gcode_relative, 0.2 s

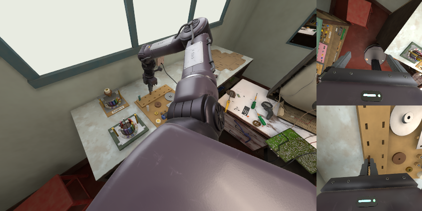R 411 -584 69, 0 0 -100, -92 40 0, 5. L 494 179 336, 0 0 -100, 0 -100 0, 110. Base. Head -63 50. Camera 89 -71 612, 28 -57 -77, -89 -45 0

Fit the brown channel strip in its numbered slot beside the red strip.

T1 G91 G1 X-0.3 Y0.3 Z6.5 A0.0 B0.0 C0.0 S0.0
